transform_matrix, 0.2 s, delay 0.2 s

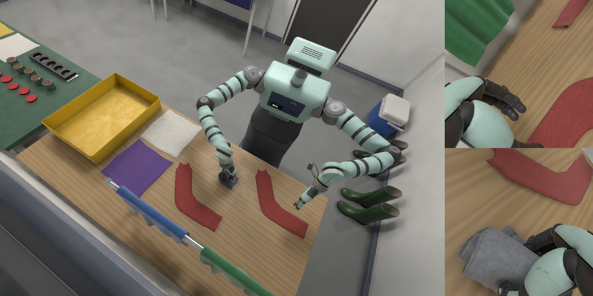R 562 -115 851, -3 -33 -94, 8 94 -33, 21, tips 13 23 104, 18 57 105, 3 56 105. L 565 246 952, 0 0 -100, -97 26 0, 40, tips 13 -13 104, 18 -66 106, 3 -66 106. Base. Camera 1013 -14 1832, -50 -16 -85, -46 88 10
right matrix: -0.996 0.083 -0.030 0.562 0.088 0.940 -0.329 -0.115 0.001 -0.331 -0.944 0.851; gripper: 0.021; thumb: 0.013 0.023 0.104; index: 0.018 0.057 0.105; middle: 0.003 0.056 0.105
left matrix: -0.256 -0.967 0.001 0.565 -0.967 0.256 0.000 0.246 0.000 0.000 -1.000 0.952; gripper: 0.040; thumb: 0.013 -0.013 0.104; index: 0.018 -0.066 0.106; middle: 0.003 -0.066 0.106
base: 0.000 0.000 0.000

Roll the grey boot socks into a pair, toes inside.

right matrix: -0.996 0.066 -0.052 0.561 0.084 0.806 -0.586 -0.106 0.003 -0.588 -0.809 0.853; thumb: 0.013 0.024 0.104; middle: 0.003 0.057 0.105
left matrix: -0.256 -0.967 0.000 0.565 -0.967 0.256 0.000 0.246 0.000 0.000 -1.000 0.952; thumb: 0.012 -0.012 0.105; index: 0.018 -0.065 0.105; middle: 0.003 -0.066 0.105
